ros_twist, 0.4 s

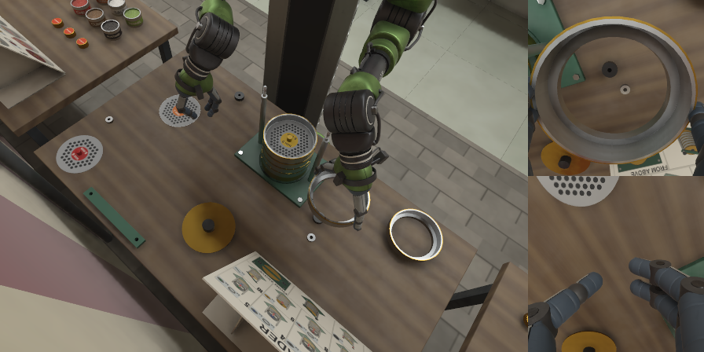R 305 -175 129, -2 3 -100, -71 70 3, 25, tips 0 -21 145, 12 21 147, -12 20 147. L 428 235 171, 0 1 -100, 68 73 0, 126, tips 0 77 144, 12 -77 144, -12 -77 144. Base. Camera 788 147 851, -45 -12 -89, -35 93 6

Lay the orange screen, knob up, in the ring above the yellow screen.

right_twist: {linear: {x: -0.091, y: -0.177, z: -0.105}, angular: {x: -0.03, y: -0.01, z: -0.65}}
right_gripper: {position: 0.025}
right_thumb: {thumb_x: 0.000, thumb_y: 0.000, thumb_z: 0.000}
right_index: {index_x: 0.000, index_y: 0.000, index_z: 0.000}
right_middle: {middle_x: 0.000, middle_y: 0.000, middle_z: 0.000}
left_twist: {linear: {x: -0.042, y: -0.220, z: 0.046}, angular: {x: 0.00, y: -0.01, z: -0.25}}
left_gripper: {position: 0.122}
left_thumb: {thumb_x: 0.000, thumb_y: 0.000, thumb_z: 0.000}
left_index: {index_x: 0.000, index_y: 0.000, index_z: 0.000}
left_middle: {middle_x: 0.000, middle_y: 0.000, middle_z: 0.000}
cmd_vel: {linear: {x: 0.000, y: 0.000}, angular: {z: 0.000}}
